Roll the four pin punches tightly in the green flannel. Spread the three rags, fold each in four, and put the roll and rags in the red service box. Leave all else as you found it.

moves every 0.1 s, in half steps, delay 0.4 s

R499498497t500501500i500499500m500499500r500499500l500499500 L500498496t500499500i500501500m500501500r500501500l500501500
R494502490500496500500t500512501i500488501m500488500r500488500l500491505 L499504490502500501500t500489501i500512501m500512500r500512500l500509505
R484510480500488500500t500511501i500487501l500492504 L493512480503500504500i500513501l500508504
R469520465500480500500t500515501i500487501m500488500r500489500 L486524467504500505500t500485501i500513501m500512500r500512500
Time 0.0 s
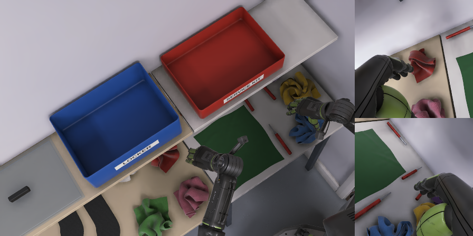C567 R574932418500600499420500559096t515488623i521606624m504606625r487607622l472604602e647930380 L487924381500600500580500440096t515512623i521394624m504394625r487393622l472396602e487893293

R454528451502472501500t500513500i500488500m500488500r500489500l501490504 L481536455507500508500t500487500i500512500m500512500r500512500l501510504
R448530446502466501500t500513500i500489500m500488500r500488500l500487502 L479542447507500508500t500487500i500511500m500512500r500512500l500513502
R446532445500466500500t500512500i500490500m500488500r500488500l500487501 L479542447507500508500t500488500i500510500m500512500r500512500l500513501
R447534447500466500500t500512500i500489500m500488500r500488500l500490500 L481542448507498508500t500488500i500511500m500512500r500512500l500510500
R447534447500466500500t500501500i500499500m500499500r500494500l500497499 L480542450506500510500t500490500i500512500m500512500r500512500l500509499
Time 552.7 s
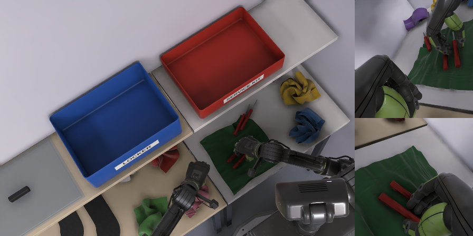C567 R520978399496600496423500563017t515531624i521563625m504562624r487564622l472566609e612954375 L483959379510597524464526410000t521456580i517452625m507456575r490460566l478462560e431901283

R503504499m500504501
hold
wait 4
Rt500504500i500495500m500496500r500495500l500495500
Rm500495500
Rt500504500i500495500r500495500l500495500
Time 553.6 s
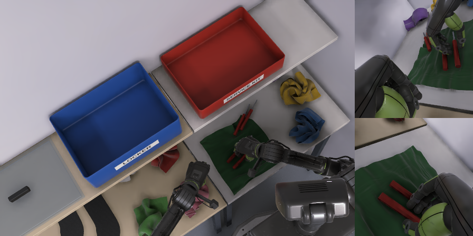C567 R520978399496600497423499563018t515531624i521563625m504563625r487564622l472566609e612954374 L483959379510597524464526410000t521456580i517452625m507456575r490460566l478462560e431901283

Rt500504500i500495500m500495500r500495500l500495500
Rt500499500i500499500m500501500r500494500l500495500
Rt501506499i500496499m500499500l501495500
Rt501513496i499493497m500497499r500496500l501496500
Rt502517495i499491497m500496499r500498499
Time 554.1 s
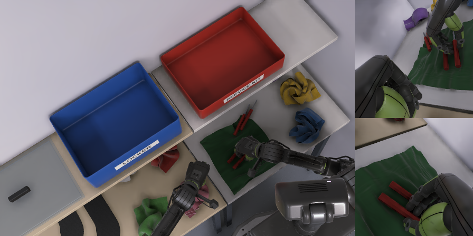C567 R520978399496600496423499563010t515534624i521559626m504558625r487559622l472561609e612954374 L483959379510597524464526410000t521456580i517452625m507456575r490460566l478462560e431901283

R503504499r500497499
hold
Rl500499500
Rm500496499
hold
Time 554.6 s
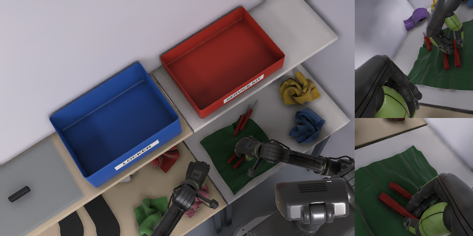C567 R520978399496600496423500563007t515535624i521558625m504556625r487554622l473554609e612954374 L483959379510597524464526410000t521456580i517452625m507456575r490460566l478462560e431901283

hold
hold
hold
R504500497
R504496497
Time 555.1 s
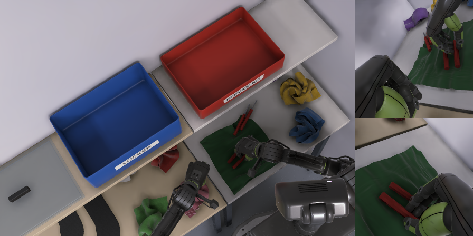C567 R520978399496600496423500563007t515535624i521558625m504556625r487553622l473553609e612954375 L483959379510597524464526410000t521456580i517452625m507456575r490460566l478462560e431901283

R501492498500498500500
R501488498t500508497i500494498m500497498
R503490499t499501500i500498500
R501490498t500501500m500499500l500499500
R501492498i500498500l500499500
